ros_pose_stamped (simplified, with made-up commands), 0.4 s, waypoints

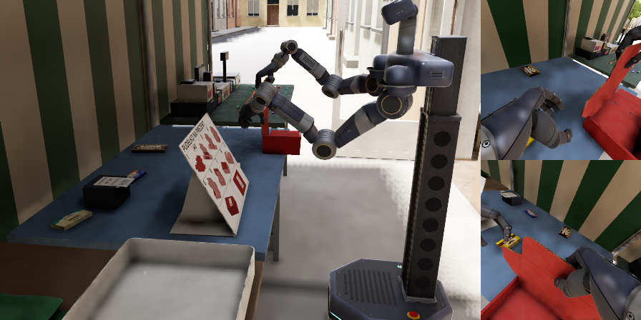R 582 -242 1058, -4 26 -96, 97 23 2, 0, tips 15 41 124, 20 54 125, 4 52 125, -13 49 121, -28 50 109. L 586 -2 978, -21 -62 -75, -94 34 -1, 44, tips 15 -18 124, 21 -76 125, 4 -77 125, -12 -77 122, -28 -79 109. Base. Camera 319 1761 1398, 18 -93 -31, -98 -18 -1
right_pose: {position: {x: 0.5822, y: -0.2423, z: 1.0579}, orientation: {x: -0.615, y: -0.777, z: -0.090, w: 0.099}}
right_gripper: {position: 0.0000}
right_thumb: {thumb_x: 0.0148, thumb_y: 0.0412, thumb_z: 0.1237}
right_index: {index_x: 0.0198, index_y: 0.0540, index_z: 0.1250}
right_middle: {middle_x: 0.0041, middle_y: 0.0519, middle_z: 0.1246}
right_ring: {ring_x: -0.0128, ring_y: 0.0485, ring_z: 0.1210}
right_little: {little_x: -0.0277, little_y: 0.0505, little_z: 0.1092}
left_pose: {position: {x: 0.5860, y: -0.0025, z: 0.9781}, orientation: {x: 0.536, y: -0.767, z: 0.208, w: 0.284}}
left_gripper: {position: 0.0436}
left_thumb: {thumb_x: 0.0152, thumb_y: -0.0177, thumb_z: 0.1244}
left_index: {index_x: 0.0211, index_y: -0.0760, index_z: 0.1253}
left_middle: {middle_x: 0.0038, middle_y: -0.0766, middle_z: 0.1255}
left_ring: {ring_x: -0.0122, ring_y: -0.0769, ring_z: 0.1217}
left_little: {little_x: -0.0279, little_y: -0.0788, little_z: 0.1089}
base: {forward: 0.0000, left: 0.0000, turn_left: 0.000}

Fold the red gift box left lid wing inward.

right_pose: {position: {x: 0.5824, y: -0.2448, z: 1.0488}, orientation: {x: -0.617, y: -0.776, z: -0.084, w: 0.102}}
right_thumb: {thumb_x: 0.0109, thumb_y: 0.0682, thumb_z: 0.1107}
right_index: {index_x: 0.0193, index_y: 0.0329, index_z: 0.1140}
right_middle: {middle_x: 0.0043, middle_y: 0.0460, middle_z: 0.1217}
right_ring: {ring_x: -0.0111, ring_y: 0.0434, ring_z: 0.1189}
right_little: {little_x: -0.0276, little_y: 0.0509, little_z: 0.1092}
left_pose: {position: {x: 0.6348, y: -0.0351, z: 0.9773}, orientation: {x: 0.597, y: -0.684, z: 0.276, w: 0.314}}
left_thumb: {thumb_x: 0.0153, thumb_y: -0.0177, thumb_z: 0.1244}
left_index: {index_x: 0.0212, index_y: -0.0769, index_z: 0.1250}
left_middle: {middle_x: 0.0037, middle_y: -0.0769, middle_z: 0.1249}
left_ring: {ring_x: -0.0122, ring_y: -0.0770, ring_z: 0.1217}
left_little: {little_x: -0.0278, little_y: -0.0790, little_z: 0.1089}
